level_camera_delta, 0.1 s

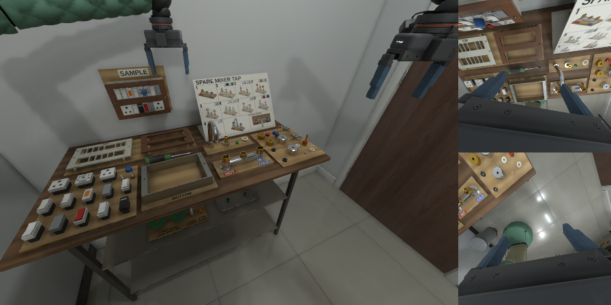R 415 127 421, 0 100 0, 100 0 4, 110. L -216 121 673, 0 100 0, 100 0 4, 110. Base. Head -2 36. Camera 1297, 0 59 80, 100 0 0

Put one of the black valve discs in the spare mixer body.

R501501500 L501500500500500500500 B509454552
